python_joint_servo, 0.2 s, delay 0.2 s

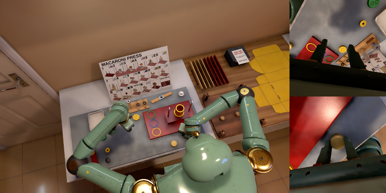R joints 99 24 -107 129 -130 92 -65, 335 -67 36, 0 0 -100, -60 -80 0, 31. L joints 98 58 -72 119 144 -132 -130, 437 260 194, 0 0 -100, 87 50 0, 50. Torso joints 253. Base. Camera 75 193 1240, 43 -6 -90, -26 -96 -5
right.servo_j([1.735, 0.424, -1.863, 2.249, -2.271, 1.611, -1.129])
right.gripper.move(0.031)
left.servo_j([1.707, 1.012, -1.249, 2.084, 2.517, -2.298, -2.270])
left.gripper.move(0.050)
torso.move(0.253)
base.move(0.000, 0.000, 0.000)

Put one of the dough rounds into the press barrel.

right.servo_j([1.817, 0.441, -1.777, 2.277, -2.165, 1.672, -1.128])
right.gripper.move(0.019)
